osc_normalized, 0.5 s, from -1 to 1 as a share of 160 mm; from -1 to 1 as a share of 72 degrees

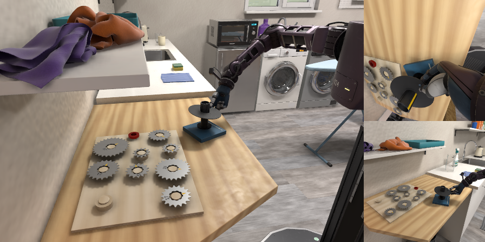R 495 -165 967, 43 89 -11, 6 -15 -99, 0, tips 11 36 103, 19 44 104, 5 44 104, -9 36 47, -18 35 42. Base. Camera 532 716 1335, 7 -90 -44, -100 -8 0

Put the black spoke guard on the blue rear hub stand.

[0.000, 0.000, 0.000, 0.000, 0.000, 0.000, 0.68, -0.011, -0.233, 0.111, 0.016, 0.146, 0.045, 0.009, 0.122, 0.040, 0.001, -0.007, 0.020, 0.001, -0.006, 0.016, 0.000, 0.000, 0.000]
